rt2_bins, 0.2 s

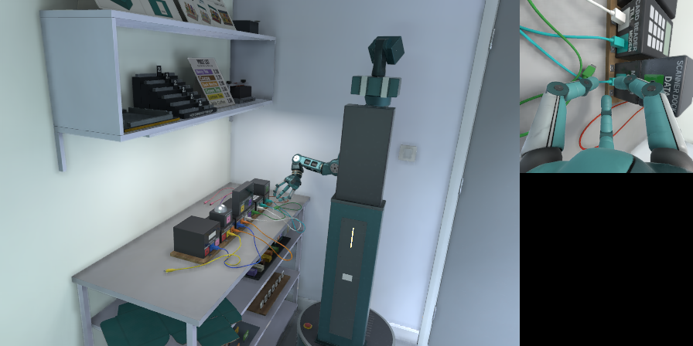R 83 470 910, -43 54 -72, 42 83 37, 28, tips 0 -22 152, 19 11 152, -19 11 152. Base. Camera -1801 -218 1671, 88 38 -30, 40 -91 4

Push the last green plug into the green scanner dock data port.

0 108 132 130 130 127 123 207 128 128 128 128 128 128 128 128 128 128 128 128
